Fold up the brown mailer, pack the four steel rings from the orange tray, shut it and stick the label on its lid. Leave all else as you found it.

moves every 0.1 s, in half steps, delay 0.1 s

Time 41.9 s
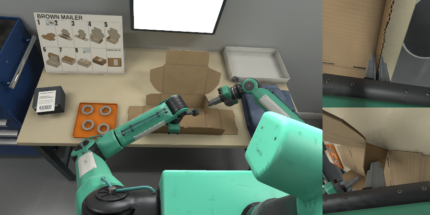C557 R575717401430571501571570499000e666678321 L530728364501600501500501400003e451691318

R437518527
R467514519
R489504506
hold
R504496495
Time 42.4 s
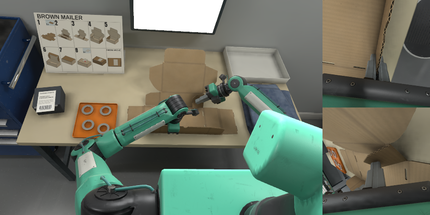C557 R563720406429571500571571499000e655679328 L530728365501600502501502400003e451691318

R517478483
R533460468
R549456444
R559462424
R562474411
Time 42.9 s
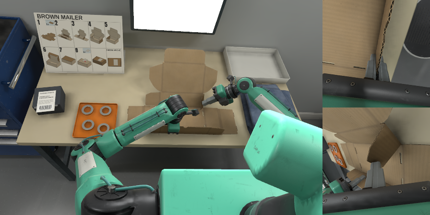C557 R571713397429571501571571499000e664678323 L530728365501600501501501400003e451691318

R562484405e582480428
R566494406
R572498411
R563504412
R545514409
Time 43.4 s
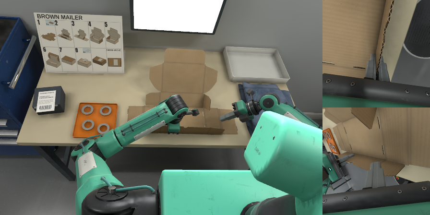C557 R589711374429571501571571499000e685672303 L530728365501600501501501400003e451691318

R505538422
R471556448
R468550509
R476530567
R463512588
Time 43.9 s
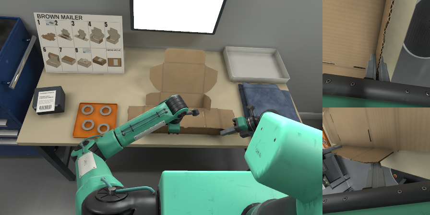C557 R589721365429571501571571499000e690672293 L531728364501600502501502400003e451691318

R439504579
R414500547
R400496514e441524552
R412496482
R435496465
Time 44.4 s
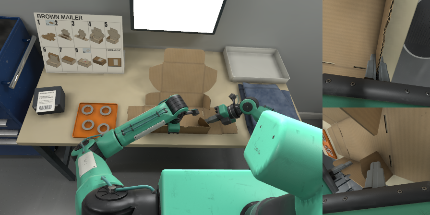C557 R569722378429571500571571499000e674681309 L530728365501600502501502400003e451691318

R467498471
R488498487502500501500
hold
R502498501
R510490516
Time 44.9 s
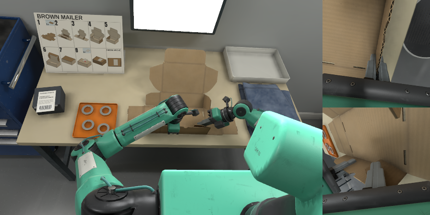C557 R563722374429571501571571499000e671683309 L530728364501600501501501400003e451691318

R522480533
R530476542
R527480539
R516486524
R505494507
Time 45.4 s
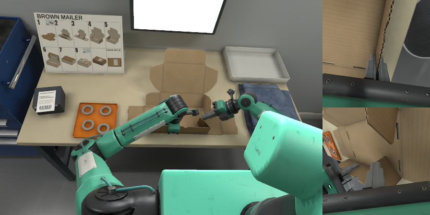C557 R569718383429570501570571499000e671681312 L530728365501600501501501400003e451691318

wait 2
R498498499
hold
R498488499504502493540
R501468498511504481540
R504454498521508470540
